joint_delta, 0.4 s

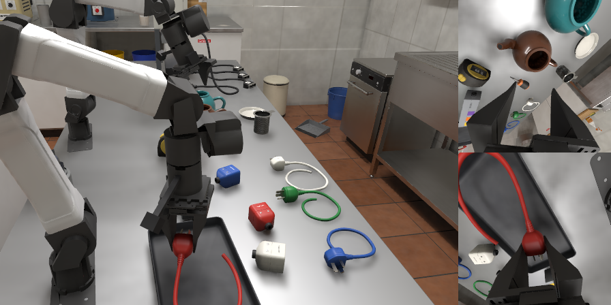R joints -1 -16 129 65 91 -67, 247 -349 74, 3 -2 -100, -91 41 -4, 34. L joints 23 2 96 58 94 -52, 406 203 166, 41 -9 -91, 88 28 38, 66. Camera 155 -812 507, 30 83 -47, 95 -32 3

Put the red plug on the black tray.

R509528572416500512490
